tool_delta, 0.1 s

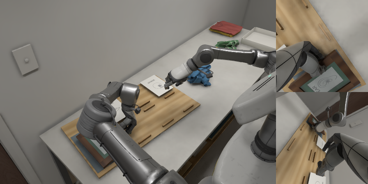R 158 746 901, -24 92 31, -89 -8 -45, 24, tips 15 23 122, 17 79 123, 7 47 80, -11 44 71. L -106 876 696, -58 64 -51, -48 -77 -42, 12, tips 17 -38 133, 25 -67 137, 7 -65 136, -11 -66 132. Base. Camera 1677, -2 65 76, 100 2 0

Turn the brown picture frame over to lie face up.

R500500500t500500500i500500500m500500500r500500500 L501489504510499500488t502477492i497521492m499510495r500508497 B500500500
